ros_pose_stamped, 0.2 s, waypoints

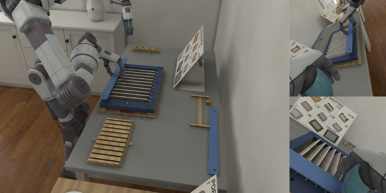R 361 2 900, 14 0 -99, 99 -1 14, 34, tips 21 32 153, 29 85 154, 6 86 154. L 342 432 992, 0 0 -100, -46 89 0, 50, tips 22 -23 153, 29 -93 155, 6 -93 154. Base. Camera 757 -1329 1736, -13 80 -59, 99 16 0
right_pose: {position: {x: 0.3605, y: 0.0017, z: 0.9002}, orientation: {x: 0.709, y: 0.701, z: 0.051, w: 0.050}}
right_gripper: {position: 0.0337}
right_thumb: {thumb_x: 0.0214, thumb_y: 0.0316, thumb_z: 0.1528}
right_index: {index_x: 0.0295, index_y: 0.0855, index_z: 0.1543}
right_middle: {middle_x: 0.0058, middle_y: 0.0859, middle_z: 0.1539}
left_pose: {position: {x: 0.3419, y: 0.4323, z: 0.9920}, orientation: {x: -0.238, y: 0.971, z: 0.000, w: 0.002}}
left_gripper: {position: 0.0496}
left_thumb: {thumb_x: 0.0215, thumb_y: -0.0230, thumb_z: 0.1527}
left_index: {index_x: 0.0293, index_y: -0.0927, index_z: 0.1547}
left_middle: {middle_x: 0.0055, middle_y: -0.0933, middle_z: 0.1541}
base: {forward: 0.0000, left: 0.0000, turn_left: 0.000}

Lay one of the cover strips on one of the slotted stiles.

right_pose: {position: {x: 0.3489, y: 0.0099, z: 0.8892}, orientation: {x: 0.709, y: 0.701, z: 0.048, w: 0.049}}
right_gripper: {position: 0.0192}
right_thumb: {thumb_x: 0.0234, thumb_y: 0.0482, thumb_z: 0.1482}
right_index: {index_x: 0.0300, index_y: 0.0739, index_z: 0.1511}
right_middle: {middle_x: 0.0060, middle_y: 0.0795, middle_z: 0.1520}
left_pose: {position: {x: 0.3421, y: 0.4317, z: 0.9924}, orientation: {x: -0.238, y: 0.971, z: -0.001, w: 0.003}}
left_gripper: {position: 0.0499}
left_thumb: {thumb_x: 0.0216, thumb_y: -0.0231, thumb_z: 0.1528}
